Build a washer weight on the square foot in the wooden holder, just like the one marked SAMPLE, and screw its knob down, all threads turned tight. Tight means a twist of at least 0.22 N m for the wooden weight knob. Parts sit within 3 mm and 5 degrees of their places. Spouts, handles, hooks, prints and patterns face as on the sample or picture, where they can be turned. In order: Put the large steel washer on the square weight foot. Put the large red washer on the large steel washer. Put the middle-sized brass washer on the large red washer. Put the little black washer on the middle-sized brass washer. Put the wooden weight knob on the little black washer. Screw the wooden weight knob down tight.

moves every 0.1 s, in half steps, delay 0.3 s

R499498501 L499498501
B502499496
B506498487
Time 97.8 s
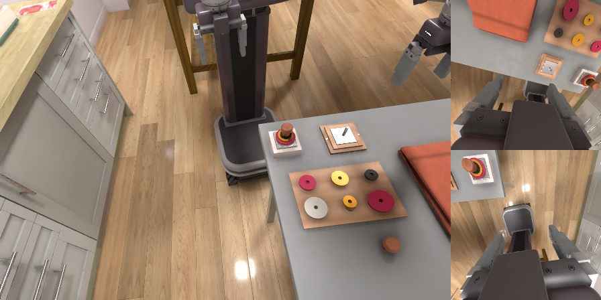C555 R490597392500600500402500483094e479476421 L600600361500600500402500482094e582498411

R499500501 B511495473
B517492459
B522490448
B526488438
B529486430
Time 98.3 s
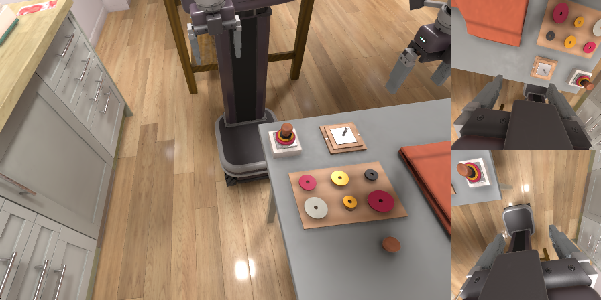C555 R485596391500600500401500488094e477476420 L593600353499600500401499487094e579498406

B531485424
B532485423
B532484422
B530485426
B529486430
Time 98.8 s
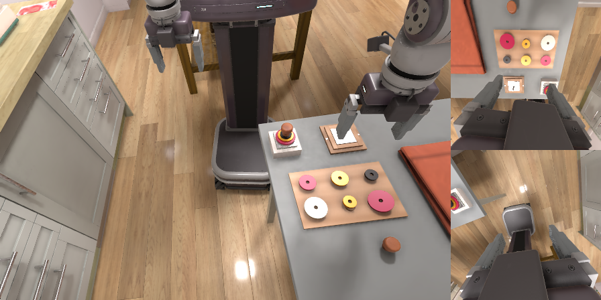C555 R459597384500600501401500512094e460476415 L556600321499600500401499511094e556498378

B526488438
B521490449
B516493460
B511495473
B506498487
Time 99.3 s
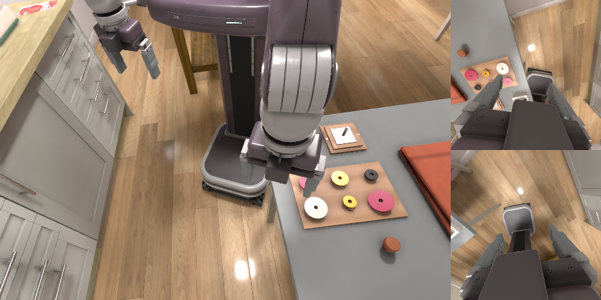C555 R432597384500600501407500537094e440476414 L509600299500600501407500536094e523498353

hold
hold
hold
hold
hold
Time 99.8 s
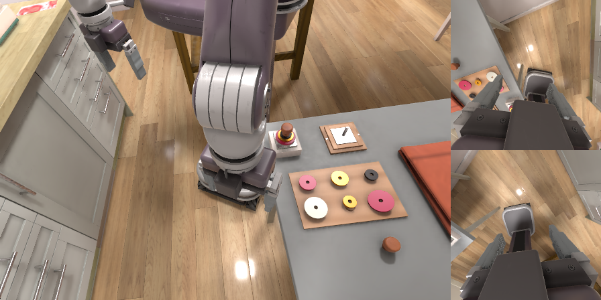C555 R425597385500600500410500543094e433476415 L497600296500600500409500542094e511498347

hold
hold
hold
L511504506500494500479
L524512508500490500500
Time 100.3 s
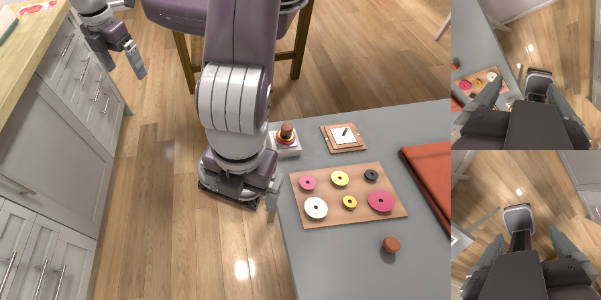C555 R425597385500600500410500543094e433476415 L497600296500600501409499542094e512498347

L547524514500484500500
L567534518500478500500
L584542524500476500500
L592546528499478499500
L595548528499478499500
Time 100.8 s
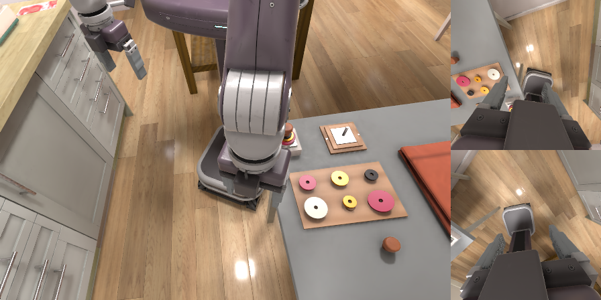C555 R425597385500600500410500543094e433476415 L504604298500600501406499534073e514498346

L593550526499476499500
L586556524499476499500
L580560523499478499500
L563562519500478500500
L545560514500476500500
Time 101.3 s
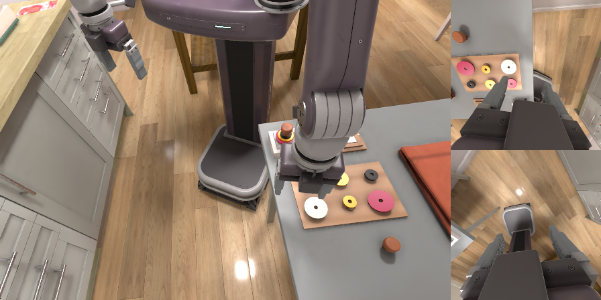C555 R425597385500600500410500543094e433476415 L528617303500600500401499513073e527502343

L528554510499476499500
L517544507499478499500
L507528505499482499500
L500518503499486499500
hold
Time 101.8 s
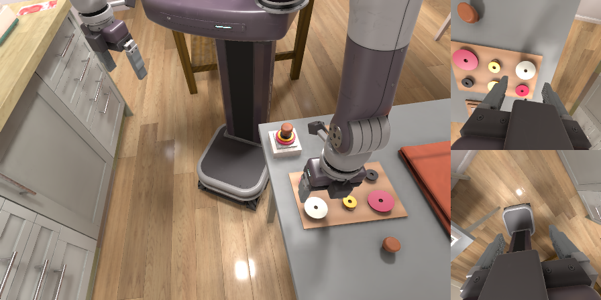C555 R425597385500600500410500543094e433476415 L541633307499600500400499492073e537513339

hold
L500498503500500500500
hold
hold
hold
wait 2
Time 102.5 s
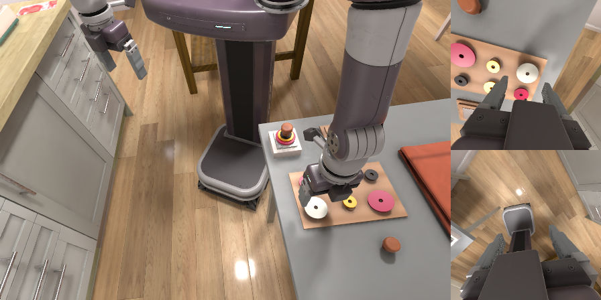C555 R425597385500600500410500543094e433476415 L542637307500600500401500483073e538517337

L498494504
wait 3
L497508500
L497518497
L497530497
L497538494
